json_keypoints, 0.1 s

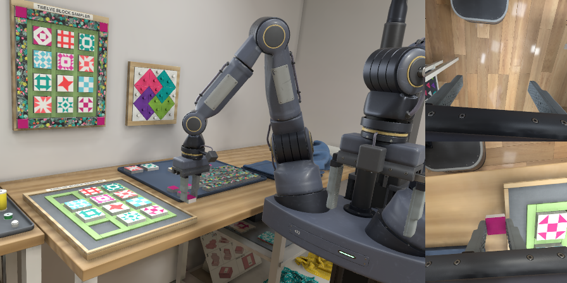R 316 -372 61, -1 -1 -100, 100 2 -1, 31. L 415 163 229, 0 0 -100, 0 100 0, 110. Base. Camera 955 332 421, -70 -69 -19, -71 70 9
{"right": {"points": [316.9, -371.3, 181.2, 290.5, -372.4, 61.4, 341.5, -371.4, 61.0]}, "left": {"points": [414.7, 163.1, 348.9, 414.5, 228.2, 229.0, 414.5, 98.2, 228.8]}, "base": [0.0, 0.0, 0.000]}

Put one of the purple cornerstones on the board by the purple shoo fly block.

{"right": {"points": [346.8, -345.7, 176.5, 323.5, -346.4, 56.6, 369.5, -345.4, 56.5]}, "left": {"points": [414.7, 163.3, 348.9, 414.6, 228.3, 228.9, 414.6, 98.3, 228.9]}}
